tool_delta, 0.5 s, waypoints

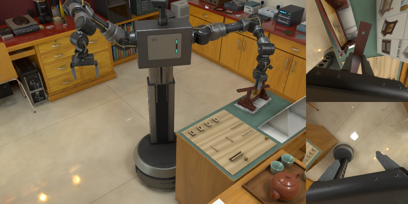R -389 788 1330, 0 100 0, -99 0 -11, 110. L 691 1105 1649, 0 100 0, 22 -1 -98, 25. Base. Camera 1332, -2 59 81, 100 3 0

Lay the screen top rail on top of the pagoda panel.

R500500500 L580397490501500447475 B500500500
